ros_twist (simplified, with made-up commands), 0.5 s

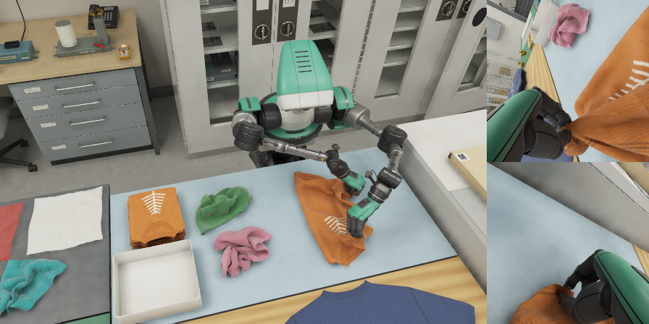R 482 154 815, 1 3 -100, 32 95 3, 0, tips 15 42 122, 17 54 124, 6 45 63, -10 43 56, -22 42 51. L 724 62 903, 39 2 -92, -6 100 0, 0, tips 10 -49 120, 18 -58 125, 2 -58 126, -12 -51 121, -28 -53 109. Base. Camera 1444 -477 2077, -69 13 -71, 19 98 -1

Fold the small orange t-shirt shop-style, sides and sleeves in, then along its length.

right_twist: {linear: {x: -0.021, y: -0.017, z: 0.077}, angular: {x: -0.01, y: 0.09, z: 0.09}}
right_gripper: {position: 0.000}
right_thumb: {thumb_x: 0.000, thumb_y: 0.000, thumb_z: 0.000}
right_index: {index_x: 0.000, index_y: 0.000, index_z: 0.000}
right_middle: {middle_x: 0.000, middle_y: 0.000, middle_z: 0.000}
right_ring: {ring_x: 0.000, ring_y: 0.000, ring_z: 0.000}
right_little: {little_x: 0.000, little_y: 0.000, little_z: 0.000}
left_twist: {linear: {x: 0.003, y: -0.010, z: 0.016}, angular: {x: 0.00, y: -0.01, z: 0.00}}
left_gripper: {position: 0.000}
left_thumb: {thumb_x: 0.000, thumb_y: 0.000, thumb_z: 0.000}
left_index: {index_x: 0.000, index_y: 0.000, index_z: 0.000}
left_middle: {middle_x: 0.000, middle_y: 0.000, middle_z: 0.000}
left_ring: {ring_x: 0.000, ring_y: 0.000, ring_z: 0.000}
left_little: {little_x: 0.000, little_y: 0.000, little_z: 0.000}
cmd_vel: {linear: {x: 0.000, y: 0.000}, angular: {z: 0.000}}
